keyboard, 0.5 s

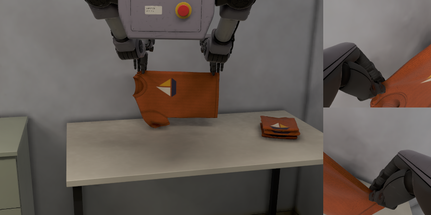R 261 418 2062, 0 98 17, 1 -17 98, 0, tips 14 37 125, 21 49 125, 5 51 126, -11 47 122, -28 48 109. L -88 419 2094, 3 98 17, -17 17 -97, 0, tips 15 -37 125, 21 -51 126, 5 -51 126, -11 -47 122, -28 -49 110. Base. Camera 730, 0 28 96, 100 -1 0

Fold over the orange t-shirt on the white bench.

R> a3 f32 s47 q3 L> a4 f32 s48 e2
